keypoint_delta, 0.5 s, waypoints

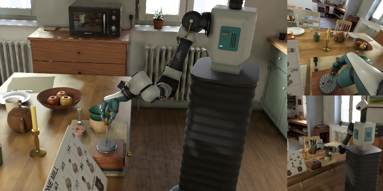R -126 671 1220, -22 93 -30, -82 -1 57, 13, tips 15 31 124, 24 59 126, 7 59 126, -10 42 57, -22 41 52. Base. Camera 902, 2 41 91, 100 -4 0

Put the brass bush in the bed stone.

R501570499488500509509500495t501508498i499494498m500497499r500500500l500500500 B500500500
